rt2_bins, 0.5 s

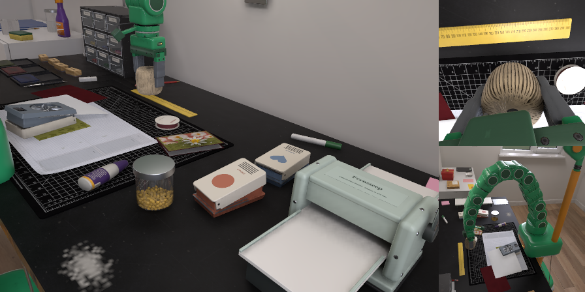R 575 57 94, 1 -1 -100, 14 -99 1, 72. Camera 25 -789 375, 64 63 -44, 72 -69 5

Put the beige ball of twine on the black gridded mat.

0 107 181 93 128 128 151 87
